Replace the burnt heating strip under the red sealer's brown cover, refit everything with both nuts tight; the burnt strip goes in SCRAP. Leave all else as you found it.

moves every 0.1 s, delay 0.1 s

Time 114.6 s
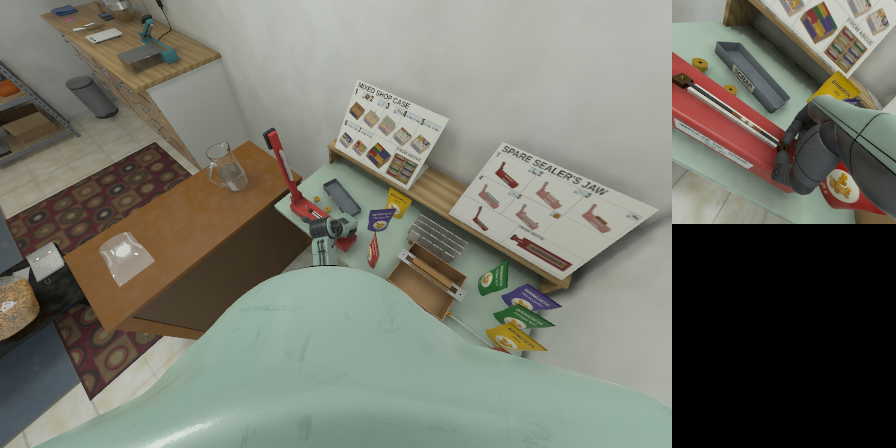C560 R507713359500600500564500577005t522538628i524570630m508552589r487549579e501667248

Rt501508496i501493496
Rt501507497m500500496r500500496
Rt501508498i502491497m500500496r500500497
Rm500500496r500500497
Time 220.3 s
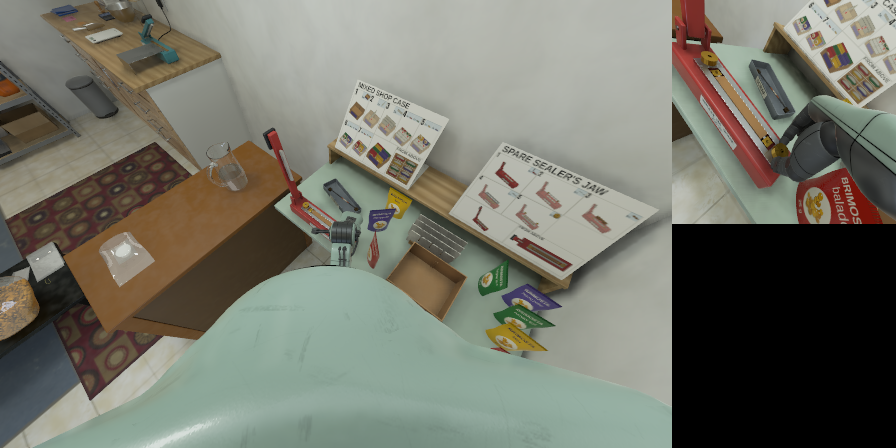C560 R512704355500600500530500595014t520534649i521579650m508554576r487552568e501667241

Rt500499500
Rt500497500i500503500
Rt500493500i499506500m500499504r500499503
Rt500492500i499508500m500499507r500498507
Rm500500507r500497508
Rm500500507r500499506
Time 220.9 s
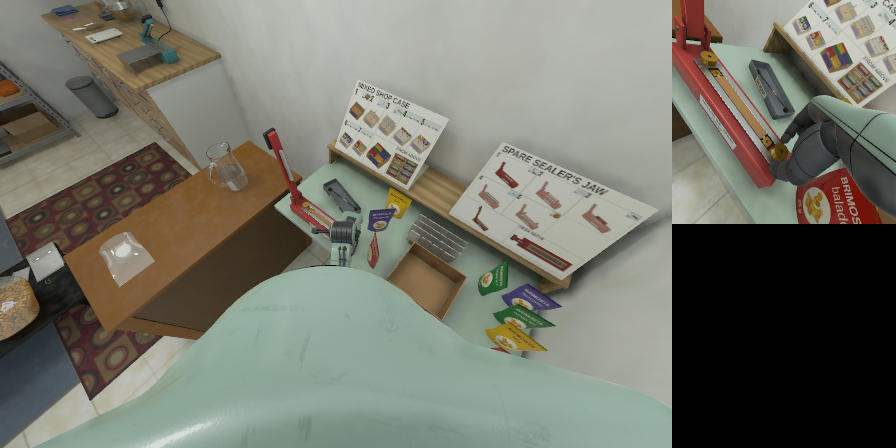C560 R512704355500600500530500595025t519526649i520587650m508553582r487549574e501667241

Rm500500503r500499505
Rm500500503
Rm500500503
R500500499
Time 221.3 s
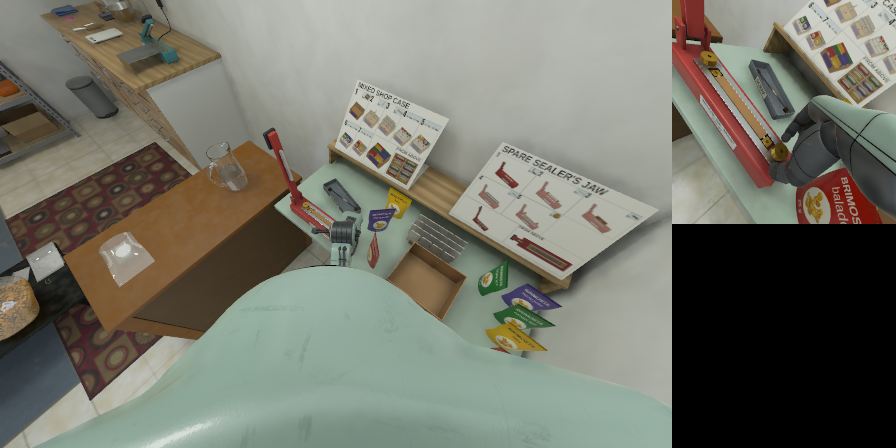C560 R512704355500600500530500595026t519525649i520587650m508553587r487548579e501667241

R498500493m500500502
R496501487
R501501487
R507500490
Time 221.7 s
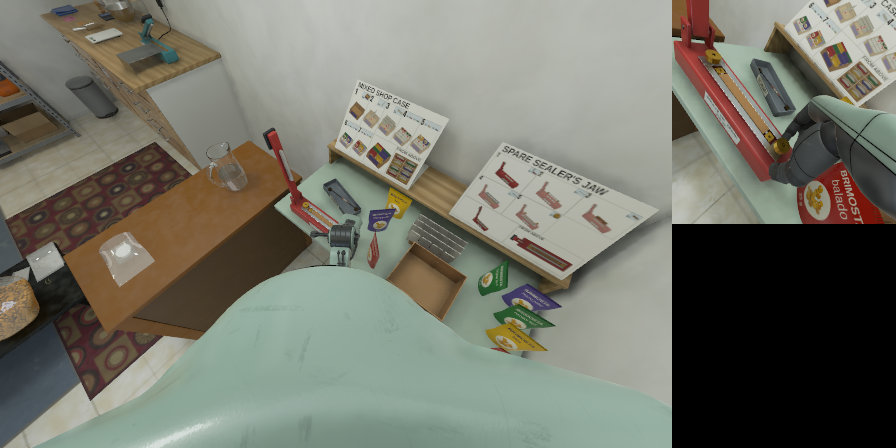C560 R512704351500600501530499595028t519525649i520592651m508553589r487548579e501667237

R508501490i500495499
R506501489i500493499
R502500488i500492499
R497500489
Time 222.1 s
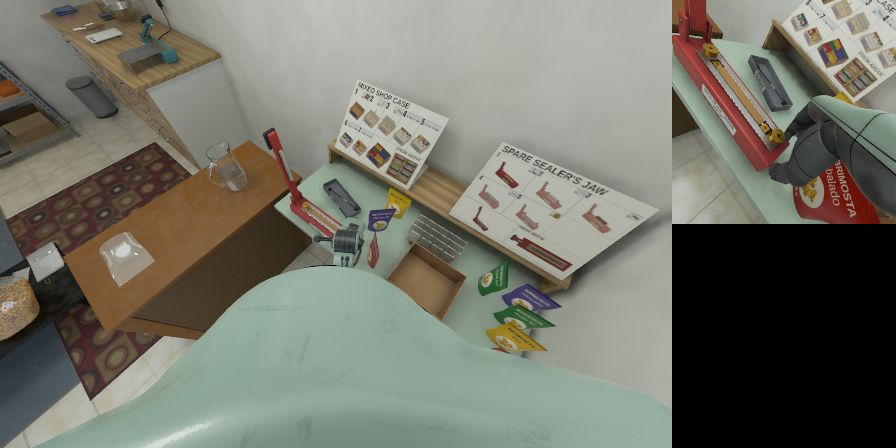C560 R514704346500600501530499595027t519525649i519589650m508553589r487548579e500667233

R493500492i501494499
R490500494i501494499
R487500497
R485500501
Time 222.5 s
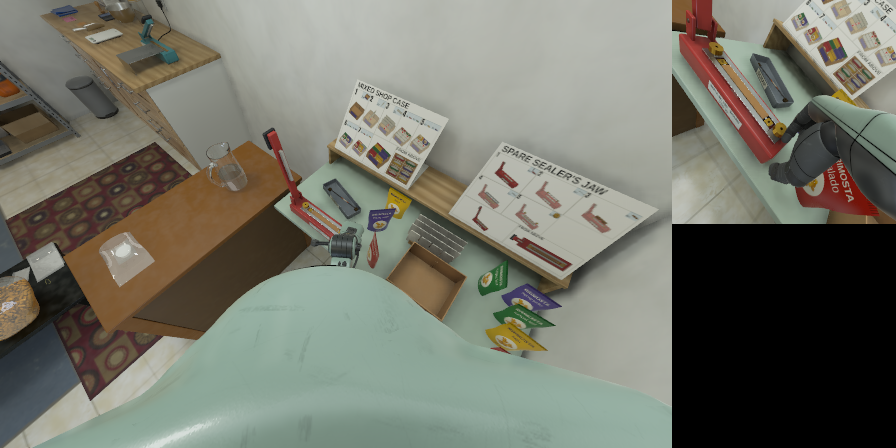C560 R511704344501600500531500595024t519525649i520583649m508553589r487548579e500666230

R484500506
R487500509i499504501
R491501510i499506502
R495501511i499508502
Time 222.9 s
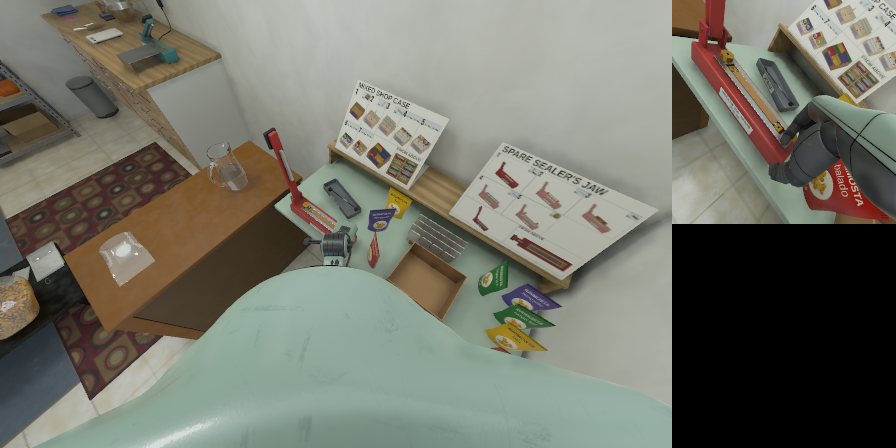C560 R506704346501600500530499595022t519525649i520580649m508553589r487548579e502667232

R499501512i499509501
R503500512i498510501
R508500510i498511501
R512500507i498510501
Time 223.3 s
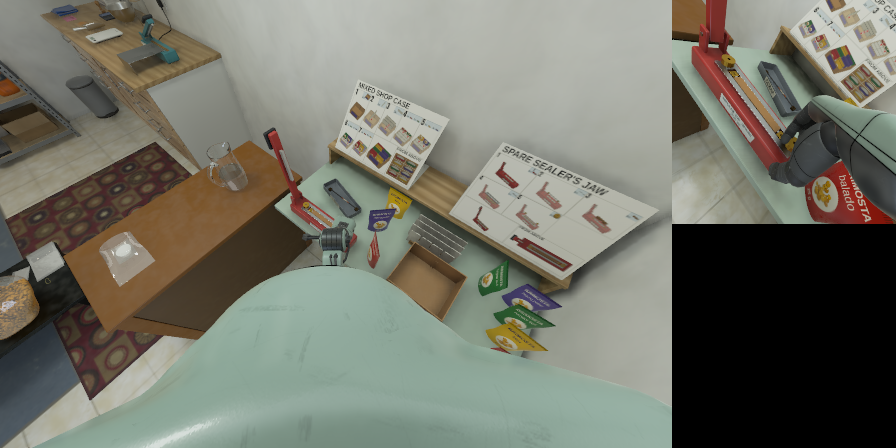C560 R506704350500600500530500596025t519525649i521585650m508553589r487548579e502667236

R515500503
R516500500
R514500496i498499499
R511500493i499497499
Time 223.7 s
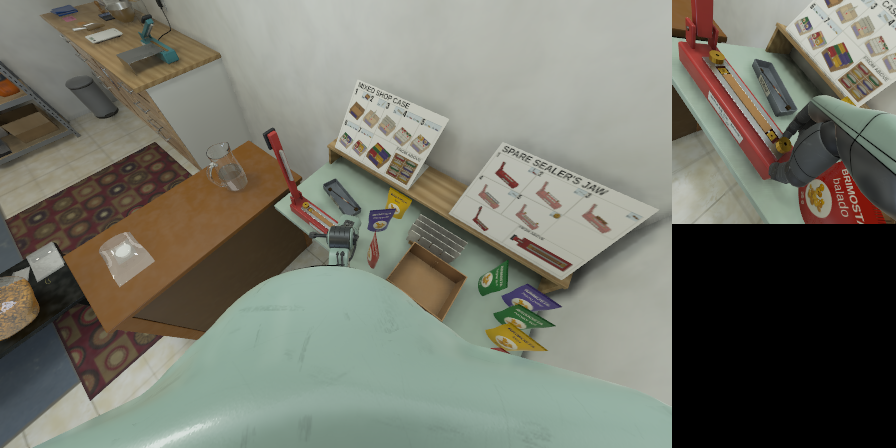C560 R511704350500600500530500595030t519525649i518594650m508553589r487548579e501667237

R508500492i500495499
R506500491i500494500
R502500490i500494500
R498500490i500495500
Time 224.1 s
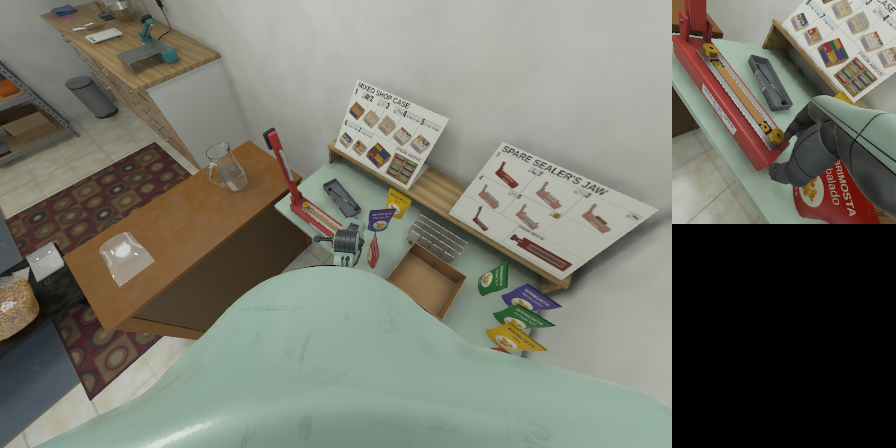C560 R514704347500600500530500595028t519525649i519591650m508553589r487548579e500667233

R493500491i500494499
R489500493
R488500497
R485500502i500497500
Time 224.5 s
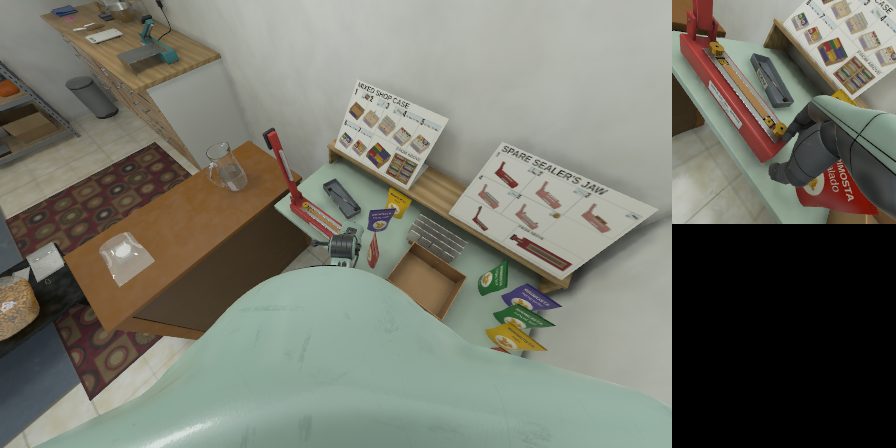C560 R511704343501600500531500595025t519525649i520585649m508553589r487548579e500666230

R483500507
R486500510i499503501
R491501511i499507501
R495501512i499508501
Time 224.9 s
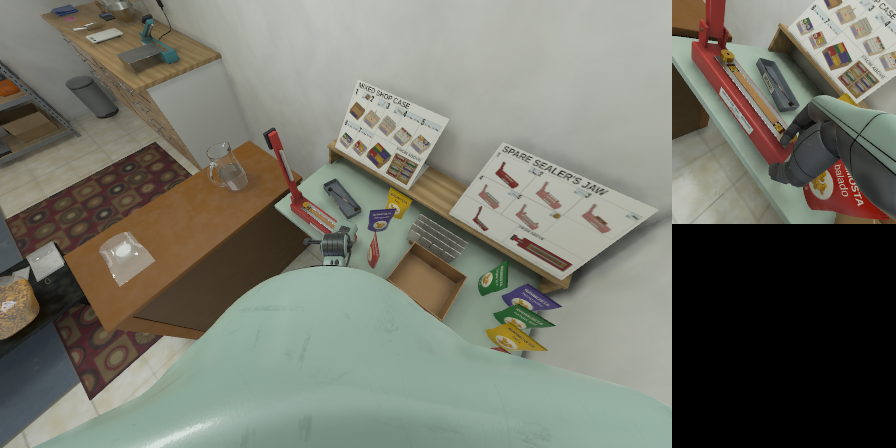C560 R506704346501600500530500595022t519525649i520580649m508553589r487548579e502667232

R500501512i498510501
R504500512i498511501
R508500510i498512501
R512500507i498510501
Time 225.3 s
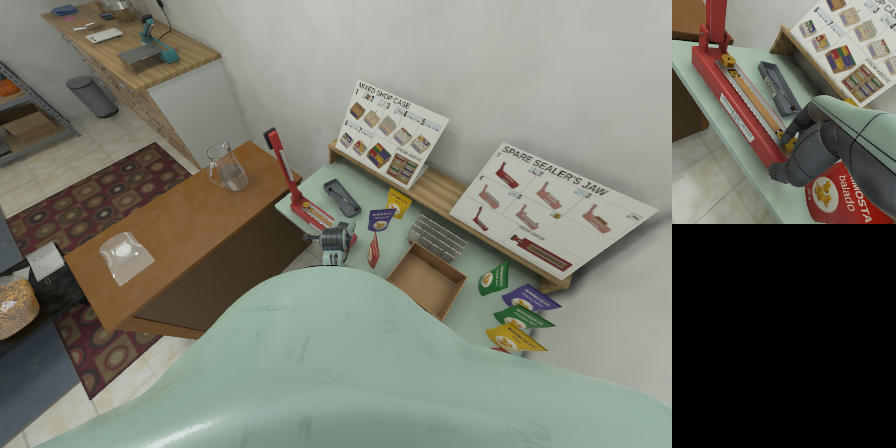C560 R506705350500600500530500596025t519525649i520586650m508553589r487548579e502667236

R515500503i498508501
R515500500
Ri499498500
R502499500i499496499
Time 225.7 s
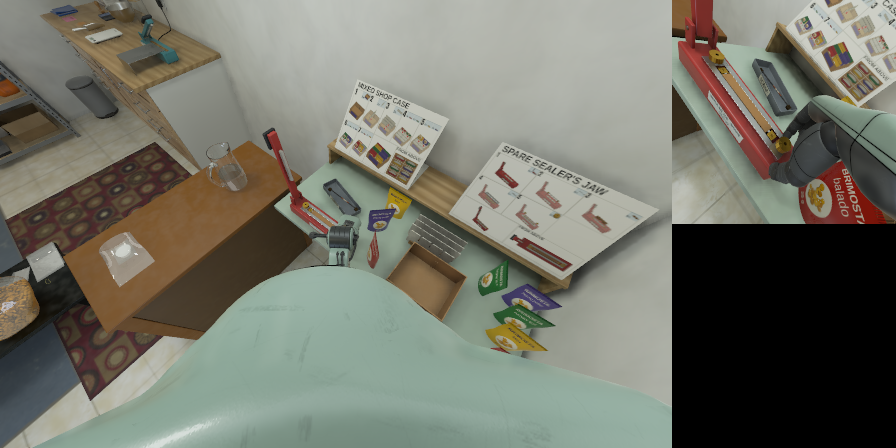C560 R510705351500600500530500595030t519525649i518595651m508553589r487548579e501667237

R500500500500500500500i500495499
Ri500494499
Ri500493499
R501499499i500493499
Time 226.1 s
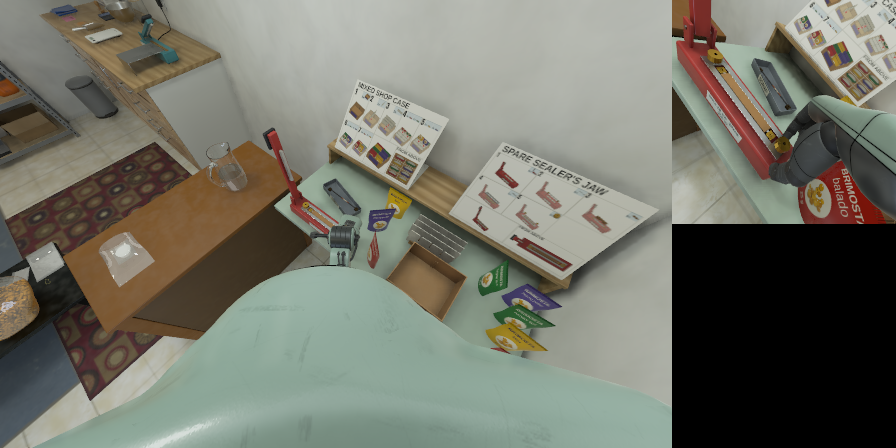C560 R511705351500600500530500595029t519525649i519593650m508553589r487548579e501667237

R504499496i500492499
R508499493i501491499
R508500490i501490499
R506500489i501490499
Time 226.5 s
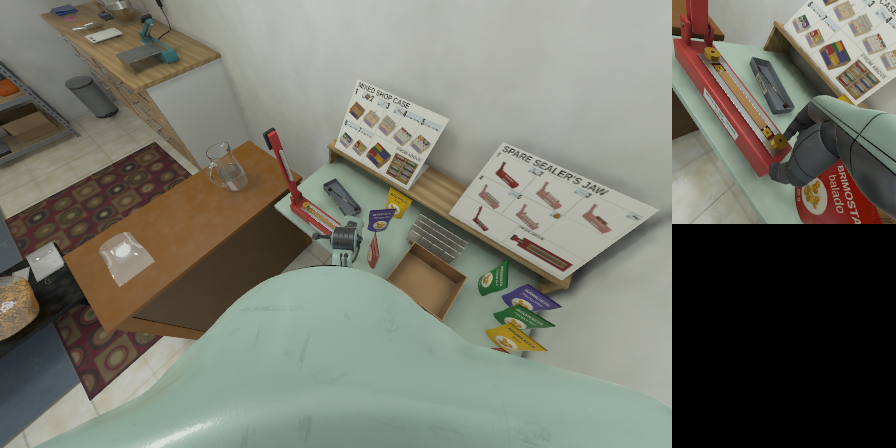C560 R514704349500600500530500595028t519525649i519591650m508553589r487548579e501667235

R501500488i501490499
R497501489
R493501491i501492499
R489500493
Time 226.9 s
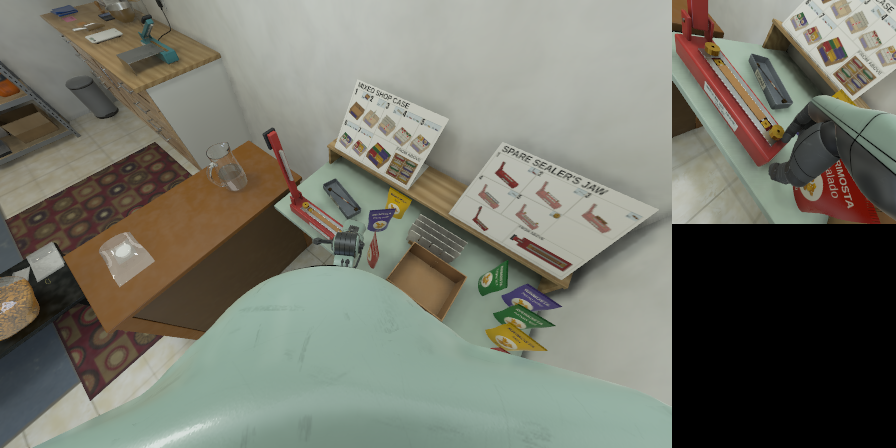C560 R513704345500600500530500595025t519525649i520584649m508553589r487548579e500667231

R486500497i500496500
R485500501i500500501
R486501505i499504501
R488501508i499506501
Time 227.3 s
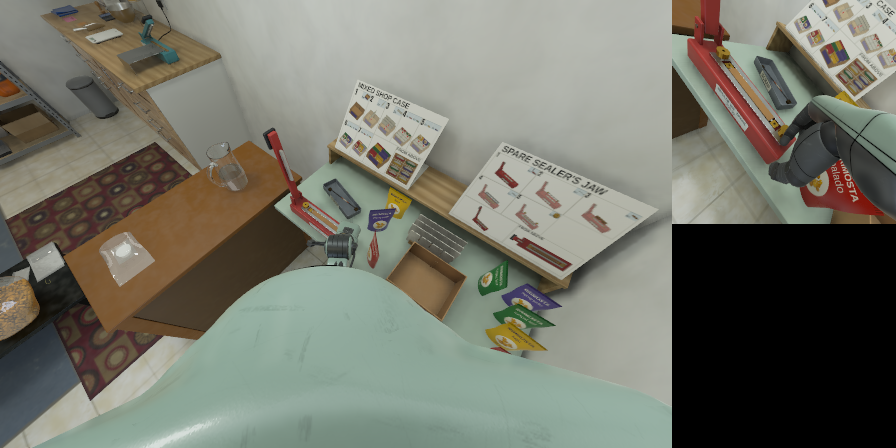C560 R508704344500600500530500595022t519525649i520578649m508553589r487548579e501667230

R491501510i499508501
R494501511i499509501
R499500512i498511501
R504500512i498511501
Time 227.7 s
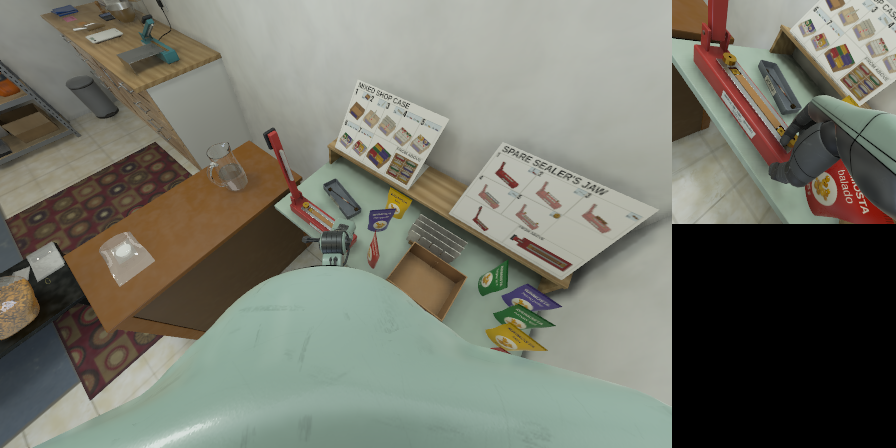C560 R505705348500600500530500595023t519525649i521581649m508553589r487548579e502667234

R508500510i498512501
R512500508i498510500
R517500510i498508500
R518500513
